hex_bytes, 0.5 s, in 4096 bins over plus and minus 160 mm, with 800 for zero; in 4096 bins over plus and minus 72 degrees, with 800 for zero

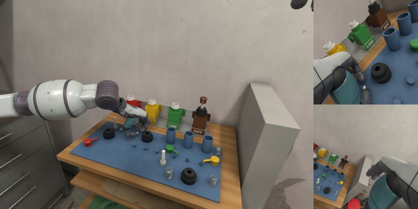R 174 -37 208, 0 100 0, 46 0 89, 119, tips 21 -14 152, 30 130 154, 6 130 155. L -78 467 633, 0 100 0, -70 0 -71, 13, tips 24 -35 133, 26 -82 135, 9 -54 92. Camera 472, 1 44 90, 100 -2 0

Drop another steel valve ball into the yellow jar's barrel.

8008008008008008000008008008008008008008008008008058077FD800800800F677FF7BD80080C861807800800800
